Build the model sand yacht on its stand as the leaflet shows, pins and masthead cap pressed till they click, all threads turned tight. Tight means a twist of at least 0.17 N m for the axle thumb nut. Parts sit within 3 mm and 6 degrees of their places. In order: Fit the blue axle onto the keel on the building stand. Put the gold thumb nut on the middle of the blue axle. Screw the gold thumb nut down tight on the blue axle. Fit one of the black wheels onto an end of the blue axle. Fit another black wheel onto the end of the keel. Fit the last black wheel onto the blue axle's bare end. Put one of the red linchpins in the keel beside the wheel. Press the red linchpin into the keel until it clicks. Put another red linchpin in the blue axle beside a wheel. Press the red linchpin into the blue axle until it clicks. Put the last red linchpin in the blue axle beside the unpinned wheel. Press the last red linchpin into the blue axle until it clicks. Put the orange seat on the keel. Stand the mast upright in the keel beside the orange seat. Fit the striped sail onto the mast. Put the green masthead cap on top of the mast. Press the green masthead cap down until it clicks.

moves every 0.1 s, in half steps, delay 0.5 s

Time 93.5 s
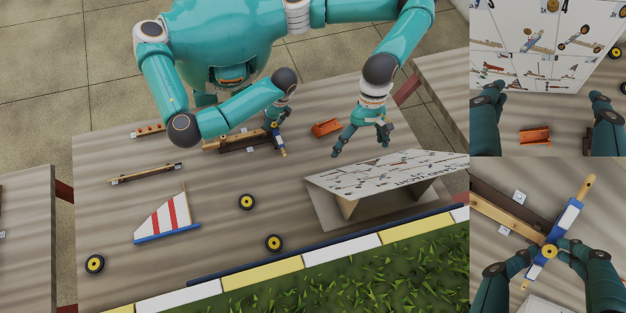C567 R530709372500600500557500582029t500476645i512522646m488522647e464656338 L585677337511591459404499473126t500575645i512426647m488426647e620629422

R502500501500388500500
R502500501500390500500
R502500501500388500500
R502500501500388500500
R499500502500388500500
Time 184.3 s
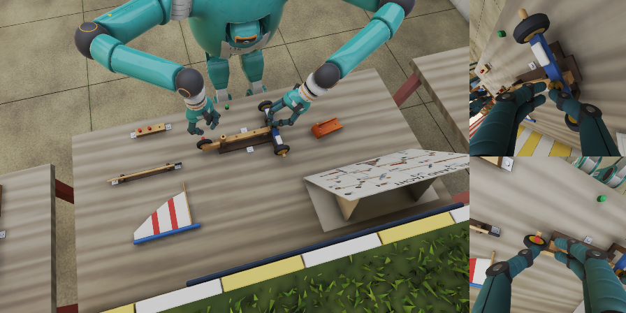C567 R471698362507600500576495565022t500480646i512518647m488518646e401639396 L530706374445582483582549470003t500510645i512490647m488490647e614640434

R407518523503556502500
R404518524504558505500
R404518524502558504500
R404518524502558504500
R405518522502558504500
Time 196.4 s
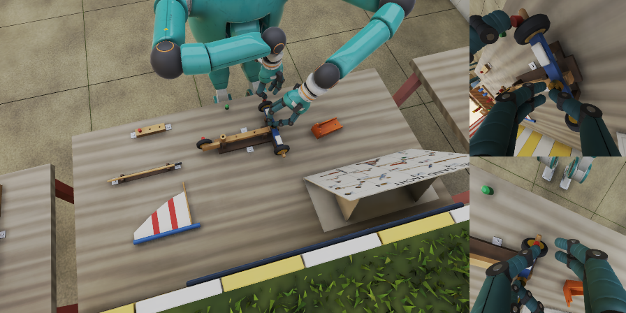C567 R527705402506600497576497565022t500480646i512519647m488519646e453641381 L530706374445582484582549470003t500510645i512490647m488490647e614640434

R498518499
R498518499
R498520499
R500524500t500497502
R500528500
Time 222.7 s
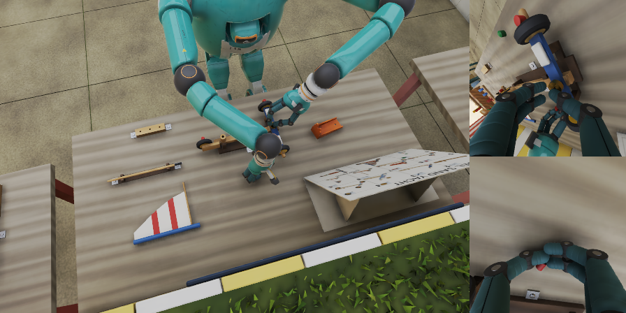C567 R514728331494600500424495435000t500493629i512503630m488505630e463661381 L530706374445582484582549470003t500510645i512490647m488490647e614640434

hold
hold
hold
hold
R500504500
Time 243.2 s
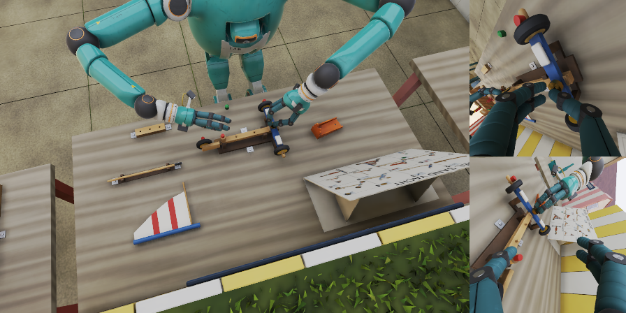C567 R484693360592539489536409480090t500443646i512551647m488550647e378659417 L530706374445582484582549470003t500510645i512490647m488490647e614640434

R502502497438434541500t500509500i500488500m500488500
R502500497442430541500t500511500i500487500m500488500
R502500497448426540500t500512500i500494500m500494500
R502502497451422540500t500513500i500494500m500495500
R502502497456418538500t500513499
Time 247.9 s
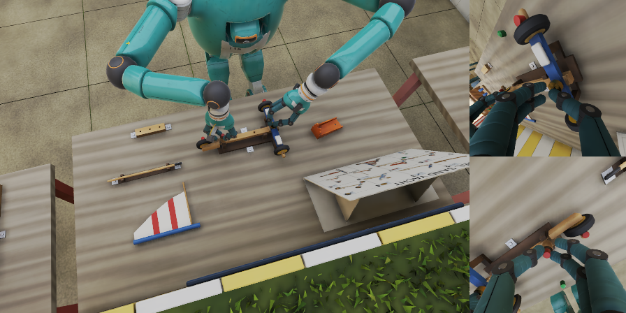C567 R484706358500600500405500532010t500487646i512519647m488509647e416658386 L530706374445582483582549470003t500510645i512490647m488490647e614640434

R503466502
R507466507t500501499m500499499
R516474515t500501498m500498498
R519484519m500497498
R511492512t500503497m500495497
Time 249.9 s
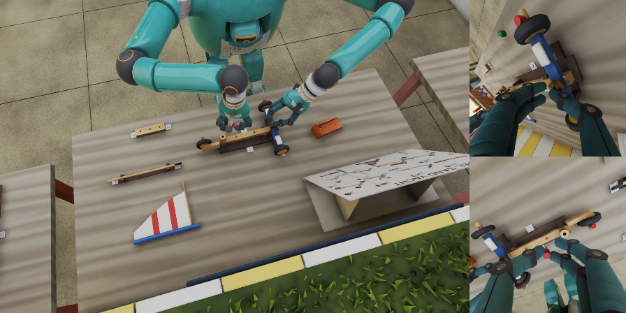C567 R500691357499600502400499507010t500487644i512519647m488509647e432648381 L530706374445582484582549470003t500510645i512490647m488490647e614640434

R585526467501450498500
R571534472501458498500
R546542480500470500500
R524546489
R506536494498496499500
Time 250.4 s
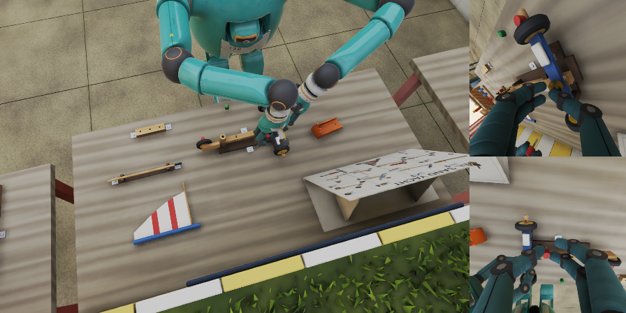C567 R527692347496600504411499455010t500487644i512519647m488509647e466646383 L530706374445582484582549470003t500510645i512490647m488490647e614640434

R499518497
hold
R501502498
R501500498
hold
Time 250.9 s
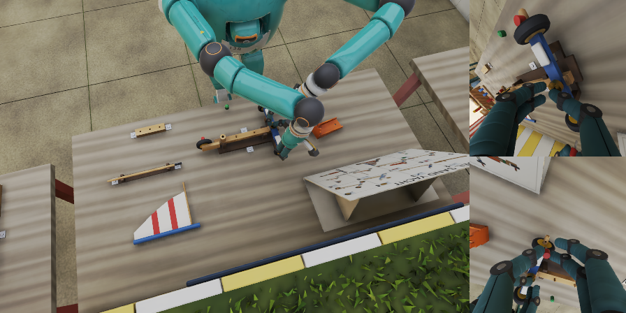C567 R537702343496600505423500436010t500487644i512519647m488509647e483650388 L530706374445582484582549470003t500510645i512490647m488490647e614640434

R500504500
R502508501
R502510501502500501500
R502510501
R502512501
R502512501
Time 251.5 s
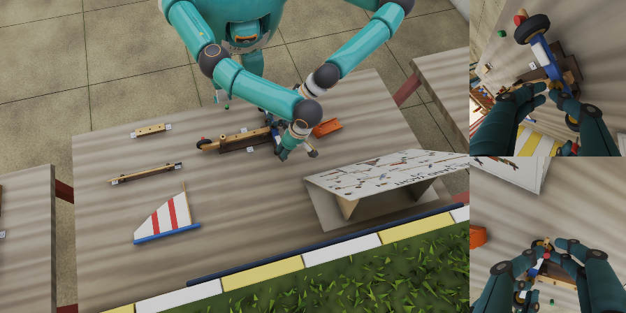C567 R537702343496600504423500436010t500487644i512519647m488509647e482650388 L530706374445582484582549470003t500510645i512490647m488490647e614640434

R502510501
R500508500
R500508500
R498510499
R500510500
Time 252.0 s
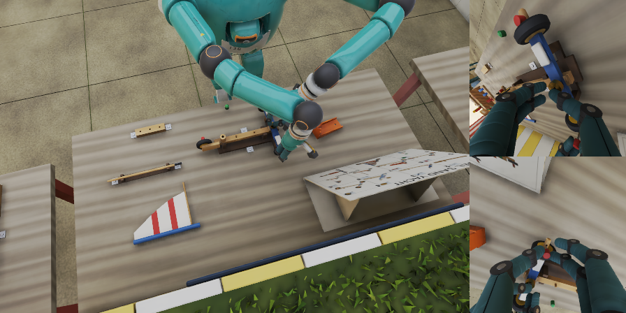C567 R538705344496600505423500436010t500487644i512519647m488509647e483651388 L530706374445582484582549470003t500510645i512490647m488490647e614640434

R498510499
R500510500
R500512500
R501500498
Rt500501502m500499500
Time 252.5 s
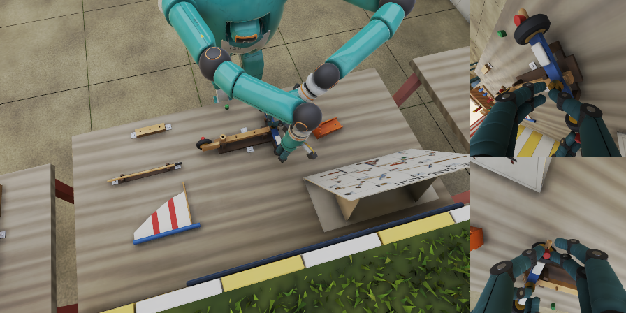C567 R538707344496600505423500436010t500487644i512519647m488509647e482653388 L530706374445582484582549470003t500510645i512490647m488490647e614640434

Rt500503502
R500502500t500505502
Rm500498499
Rt500504499m500496498
Rt500501497m500494497
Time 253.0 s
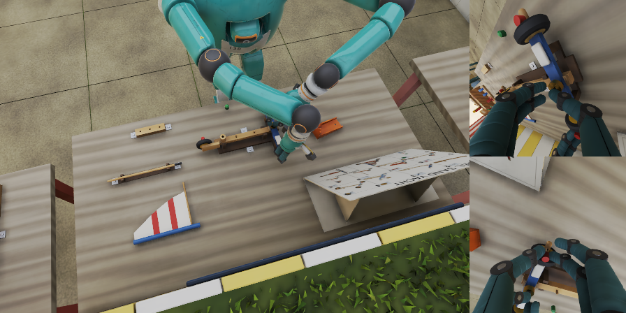C567 R538708344496600505423500436009t500487644i512519647m488508647e483653388 L530706374445582484582549470003t500510645i512490647m488490647e614640434

R498502499
R498504499
R498506499
R500508500
hold
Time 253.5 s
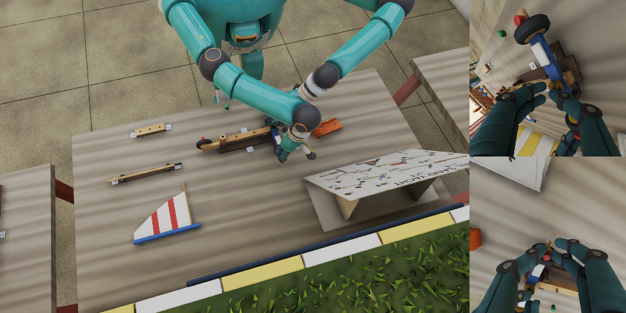C567 R538708344496600505423500436008t500489647i512519647m488510647e482653388 L530706374445582484582549470003t500510645i512490647m488490647e614640434

hold
Lt500513505
R498490499
R498480499
R501476498
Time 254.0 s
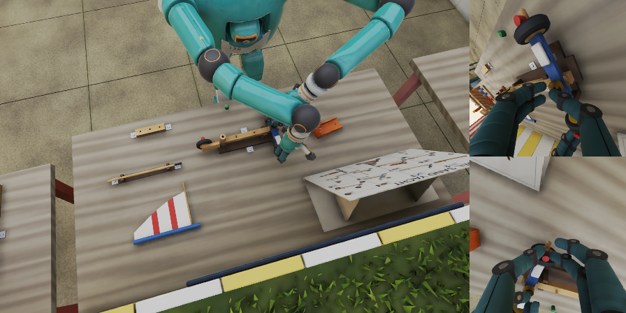C567 R538709344496600505423500436009t500488645i512519647m488509646e482653388 L530706374445582484582549470003t500510645i512490647m488490647e614640434

R501478498
R501486498
R499494497500498500500
hold
hold
R500502500
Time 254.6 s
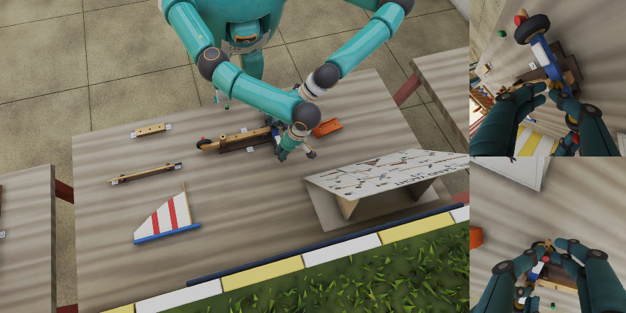C567 R538705344496600505423500436009t500488645i512519647m488509646e482651388 L530706374445582484582549470003t500510645i512490647m488490647e614640434

R501502498502500501500 Lt500513504
R499504497
R501502498504500500500
R500504496
R502502497504500498500
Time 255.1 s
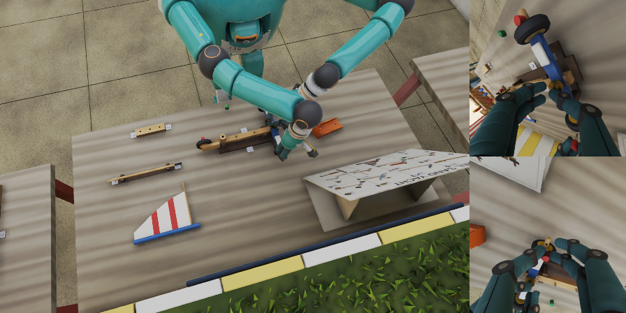C567 R538704344496600505424500435009t500488645i512519647m488509646e482650388 L530706374445582484582549470003t500510645i512490647m488490647e614640434

R499502497504500498500
R499502497504500500500
R502502497504500500500
R503502495
R500502496503500499500
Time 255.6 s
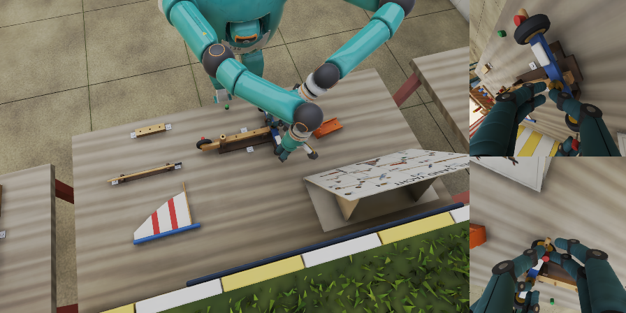C567 R538704344496600508424502436009t500488645i512519647m488509646e485651390 L530706374445582484582549470003t500510645i512490647m488490647e614640434

hold
hold
R500502500502500501500
R498502499
R497502501503500499500
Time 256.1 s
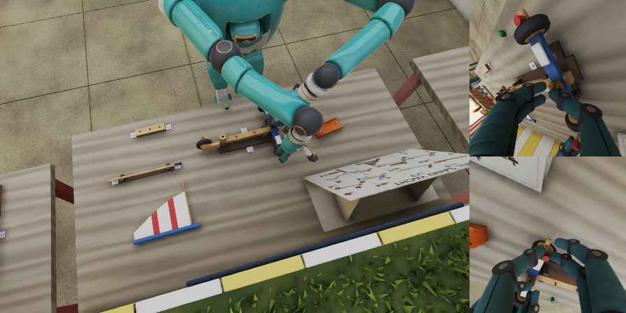C567 R538705343496599511424505436009t500488645i512519647m488509646e492650393 L530706374445582484582549470003t500510645i512490647m488490647e614640434

R497504501
R498508499e504504500
R500510500
R502510501e509506504
R499510497e512504508
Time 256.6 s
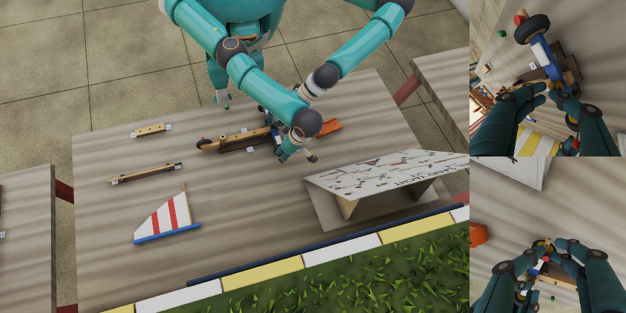C567 R537705344496599513424506436009t500488645i512519647m488509646e494650395 L530706374445582484582549470003t500510645i512490647m488490647e614640434

R500512500e513506506
R498512499e508508503
R500512500e501508498 Lt500513505
R501510498500500500500e493506493
Re493502493
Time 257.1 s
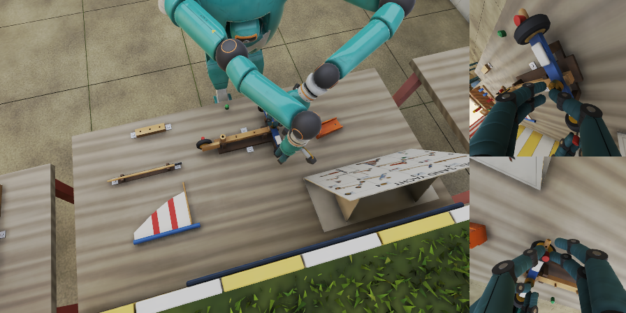C567 R537707344497599514424506436009t500488645i512519647m488509646e495652396 L530706374445582484582549470003t500510645i512490647m488490647e614640434

hold
Rt500499501m500502502
Rt500497501
Rt500498501m500503502
Rm500501500
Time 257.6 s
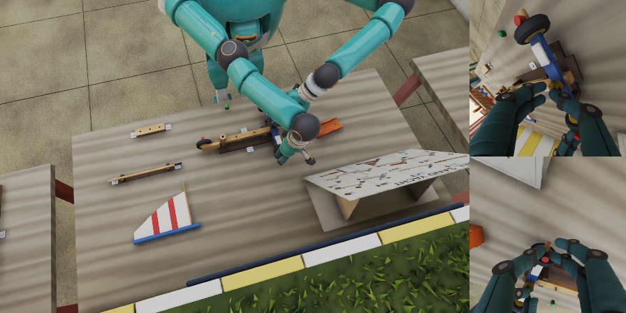C567 R537710344496599514424506436007t500489645i512519647m488507646e495653395 L530706374445582483582549470003t500510645i512490647m488490647e614640434

Rt500501500m500500499
Rm500499499
Rt500498500i500495500m500505500
Rt500493500i500499500m500510500
Ri500501500
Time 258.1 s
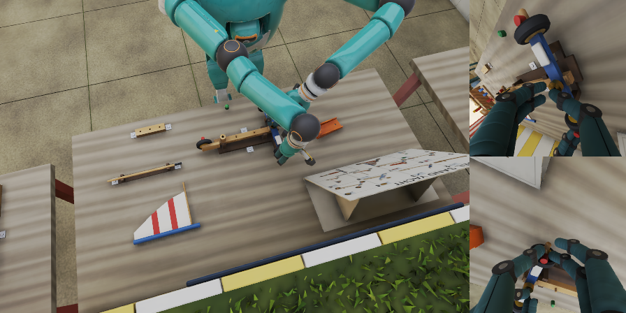C567 R537710344496599514424506436010t500487646i512519647m488509647e495653395 L530706374445582484582549470003t500510645i512490647m488490647e614640434

Ri500502500
hold
Lt500513504
hold
hold
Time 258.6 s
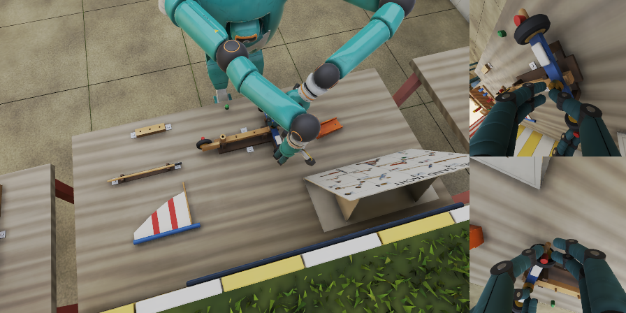C567 R537710344496599514423506436017t500482646i512517647m488516647e495653395 L530706374445582484582549470003t500510645i512490647m488490647e614640434

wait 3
R500494500
R498486499
R498480499
R501478498
R500480496498500499500e482488491
R497484498496500500500e442488465
R484494502491500499500e408492448
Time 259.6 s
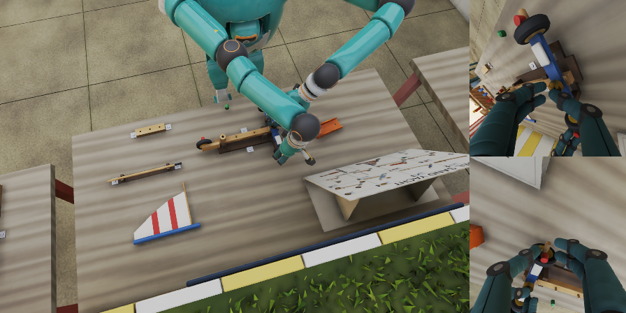C567 R537708344496599514424506436020t500481646i512518647m488518647e494652395 L530706374445582484582549470003t500510645i512490647m488490647e614640434

R480500506488500497500e402494453 Lt500513505
R481502504487502494500
R485506505489502495500
R489504502492500497500
R494502501
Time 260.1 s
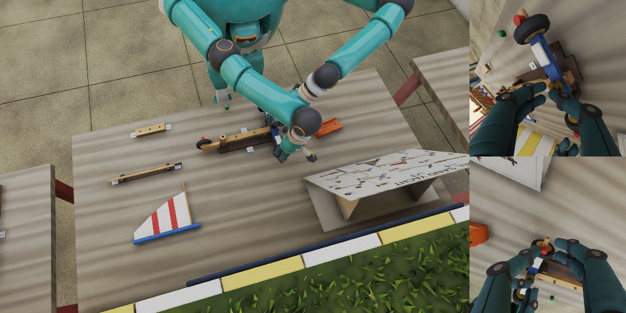C567 R536703343497600509424504436021t500481646i512518647m488518647e484649389 L530706374445582484582549470003t500510645i512490647m488490647e614640434

hold
hold
hold
hold
hold
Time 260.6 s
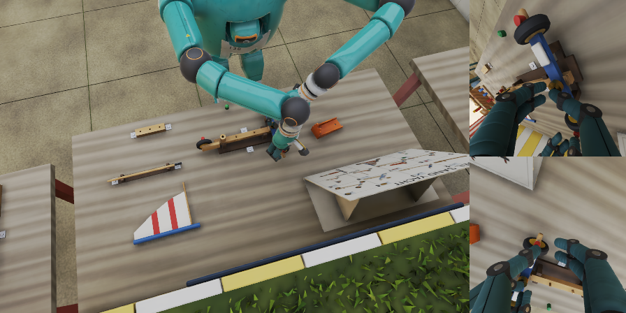C567 R532704344500600500423500436021t500481646i512518647m488518647e470648383 L530706374445582484582549470003t500510645i512490647m488490647e614640434

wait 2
R500504500
R500508500
R501508498
R501506498498500499500
R500506500
R498506499
R501500498
hold
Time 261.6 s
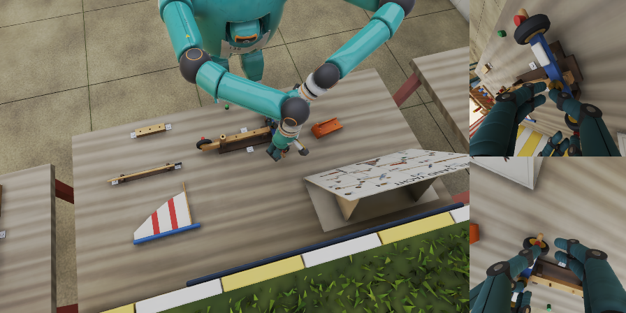C567 R533704344500600500423500436020t500481646i512518647m488518647e470649383 L530706374445582484582549470003t500510645i512490647m488490647e614640434

hold
hold
hold
hold
R498502499
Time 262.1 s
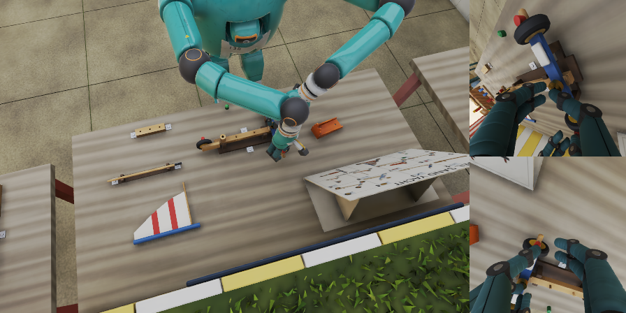C567 R533705344500600499423500436021t500481646i512518647m488518647e470649383 L530706374445582484582549470003t500510645i512490647m488490647e614640434

R498506496503500499500
R499510494
R500512496502500501500
R501514498
R500516500 Lt500513504
R498518499
R498520496t500499500
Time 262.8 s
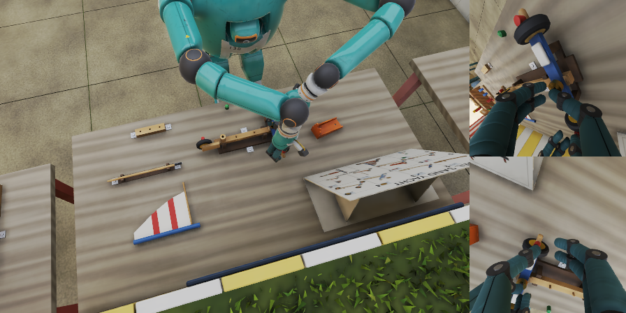C567 R533705344501600501423501436021t500481646i512518647m488518647e470649383 L530706374445582483582549470003t500510645i512490647m488490647e614640434

R499520497t500498500
R499522497
R499526497t500497501
R499528497t500496502
R500502496500500500500t500495503
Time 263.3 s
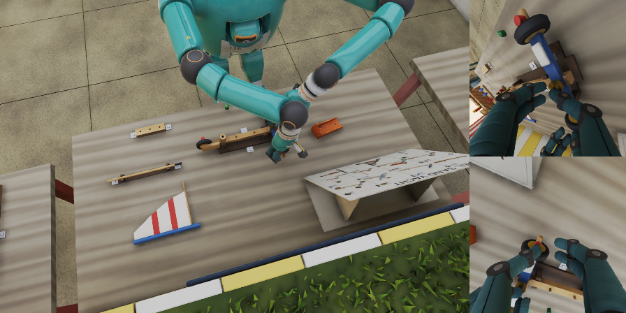C567 R533707344501600501423501436019t500482645i512518647m488518647e470650383 L530706374445582483582549469003t500510645i512490647m488490647e614640434

R498502496499500502500t500495504
Rt500495503 Lt500512504
Rt500497502 Lt500512505
hold
hold
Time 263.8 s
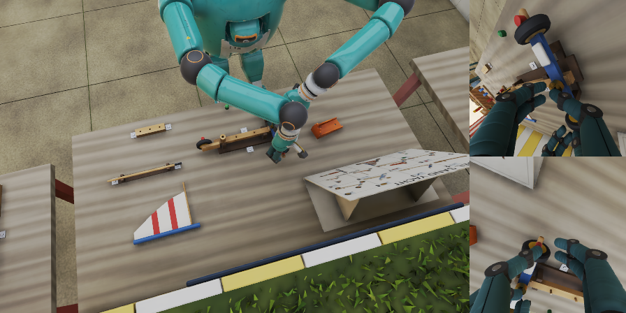C567 R533708344502600501423502436019t500482644i512518647m488518647e470651383 L530706374445582483582549469004t500511645i512490647m488490647e614640434

R500500500501500503500
R498492499
R501484498
R501478498t500499500
R500470500t500501499
R500464500t500502499
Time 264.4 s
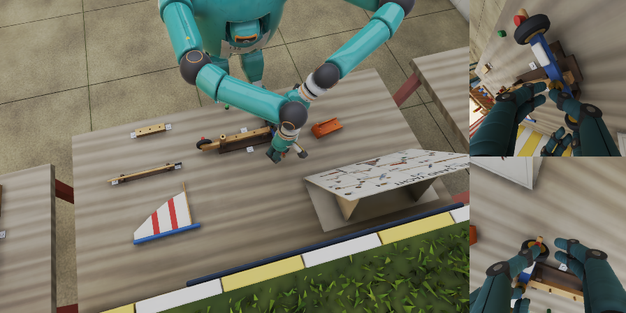C567 R533707343501600501423501436021t500480646i512518647m488518647e470650383 L530706374445582483582549470003t500510645i512490647m488490647e614640434

R499476497t500502499
Lt500513504
hold
hold
L499490502
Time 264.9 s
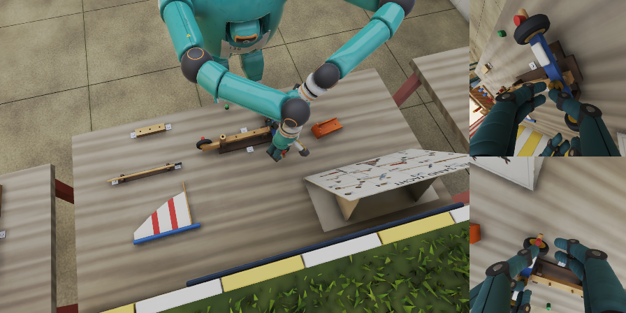C567 R533701344500600501423501436023t500478646i512518647m488518647e471647384 L530706374445582484582549470003t500510645i512490647m488490647e614640434

L498478506
L501462503
L501454503t500502501
L500466500t500493498
L498488499t500490497
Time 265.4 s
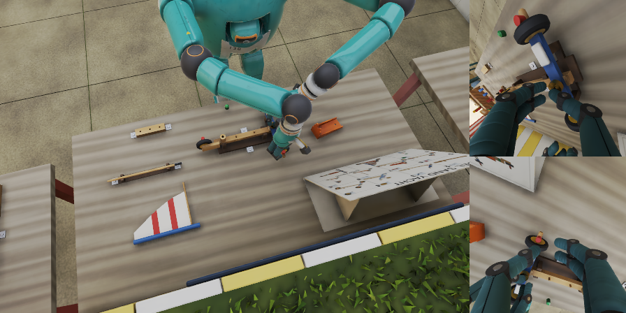C567 R533699343500600501423501436021t500480646i512518647m488518647e471646384 L530705374445582485582549470006t500513646i512490647m488490647e614640434

R500502500 Lt500491497
hold
hold
R473498502 L523498501498510492500t500507500i500492500m500492500
R443496499 L550494504495520482500t500516500i500484500m500484500
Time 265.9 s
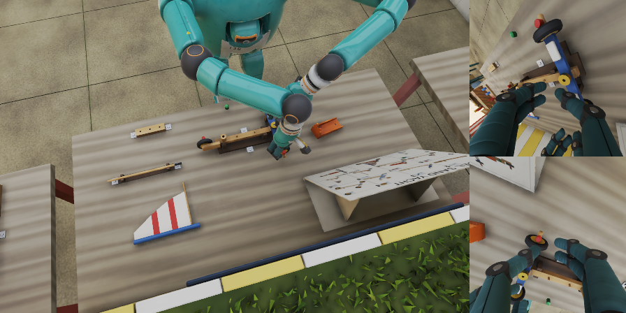C567 R533699343500600501423501436021t500480646i512518647m488518647e471646384 L530697375445582485582549470009t500516647i512490647m488490647e614636435

R416492498 L569492504490528475500t500523500i500477500m500477500
R403492499 L581496504489534469500t500521500i500479500m500479500
R394490498 L592506505490538467500
R391490499 L597514505493542467500
R391488499 L597520505496542466500
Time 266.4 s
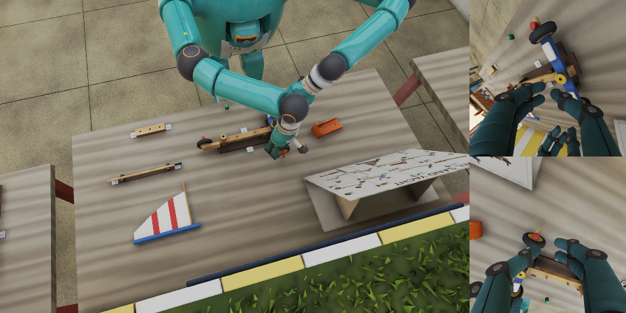C567 R527698343500600501423500436021t500480646i512518647m488518647e464646382 L535696375449585487582544463018t500518646i512483647m488483647e615635436

R390488498 L596522507496544466500e507492512
R388488500 L593530507498544466500
R388488500 L589536505502544468500
R390490498 L576546504504540472500
R392490497500500500500 L560548503502532478500
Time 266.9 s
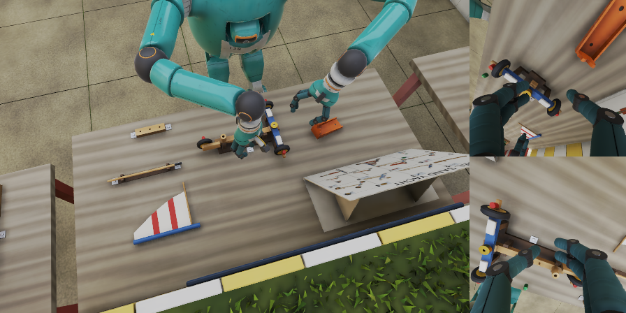C567 R499695343500600500423500436021t500480646i512518647m488518647e436644381 L559698376472596494572516433059t500539646i512463647m488463647e619634441

R392488497 L534550503501518487500
R396488499 L513544501502506494500
R408490498 L502526501499502497500
R423492498
R455494500
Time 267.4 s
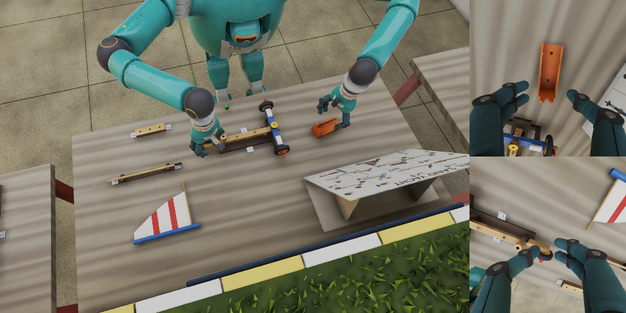C567 R469692343500600500423500436021t500480646i512518647m488518647e411642389 L582708378497600500544501410059t500539646i512463647m488463647e620635441

R486498500
L500502500
R501502498
hold
hold
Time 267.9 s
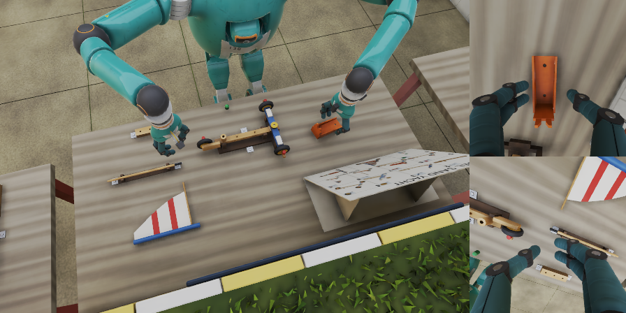C567 R447689343501600500423500436021t500480646i512518647m488518647e398641398 L584714378500600500541500409059t500539646i512463647m488463647e620638441

L494510501502498501500
L491520503502496501500
L490528505
L492530505500496500500
L496530502
L499524502
